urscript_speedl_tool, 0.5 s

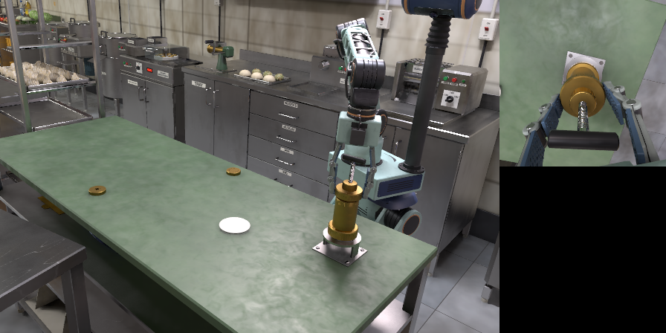R 267 457 975, -1 100 1, 97 1 -25, 67. Base. Camera 644, 2 39 92, 100 -4 0

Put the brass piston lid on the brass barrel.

speedl(in_tool([0.001, 0.000, 0.027, 0.00, 0.00, 0.00]), a=5)
rq_move(153)
set_base([0.000, 0.000, 0.000])
